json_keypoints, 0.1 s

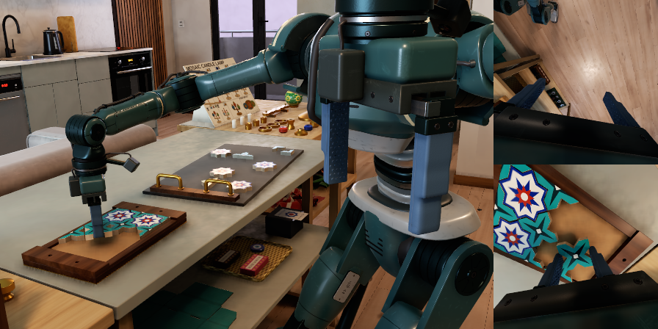R 542 -237 55, 0 -1 -100, 5 100 -1, 49. L 358 472 339, 0 0 -100, 0 100 0, 110. Base. Camera 589 792 479, -34 -89 -29, -93 36 -3
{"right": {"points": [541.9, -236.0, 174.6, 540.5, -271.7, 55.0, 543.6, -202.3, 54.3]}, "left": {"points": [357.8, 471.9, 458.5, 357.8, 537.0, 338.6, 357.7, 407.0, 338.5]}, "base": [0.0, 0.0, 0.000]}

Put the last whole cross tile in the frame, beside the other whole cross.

{"right": {"points": [541.5, -237.1, 168.3, 540.7, -269.9, 48.6, 543.5, -206.2, 48.0]}, "left": {"points": [357.6, 471.9, 458.6, 357.6, 536.9, 338.6, 357.5, 406.9, 338.6]}, "base": [-0.1, -0.1, 0.000]}
